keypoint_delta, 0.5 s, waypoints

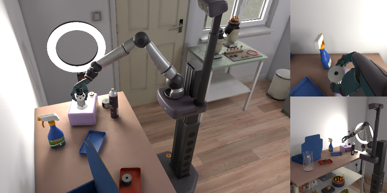R -391 900 1185, 11 73 -67, -99 0 -17, 44, tips 15 16 124, 24 76 125, 7 76 125, -10 43 56, -22 42 51. Base. Camera 2120, 1 59 81, 100 -2 0

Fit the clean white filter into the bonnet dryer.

R502504568448499483477499511t501523495i499488498m500489497r500500500l500500500 B500500500
